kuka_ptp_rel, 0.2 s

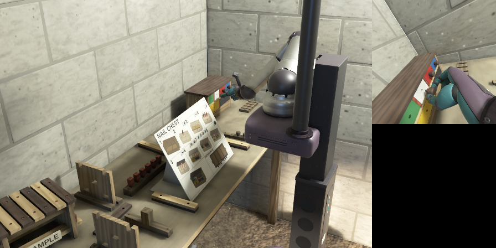R joints 81 77 41 96 -9 -42 29, 532 -434 143, 87 3 -50, 3 -100 0, 8, tips 16 31 124, 16 62 125, 7 45 63, -10 43 56, -22 42 51. Torso joints 823. Base. Camera -397 1360 930, 50 -75 -43, -84 -54 -3

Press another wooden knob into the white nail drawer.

PTP_REL {A1 -0.34, A2 0.00, A3 0.07, A4 -0.38, A5 0.14, A6 0.36, A7 -0.06}
GRIP(0.0)
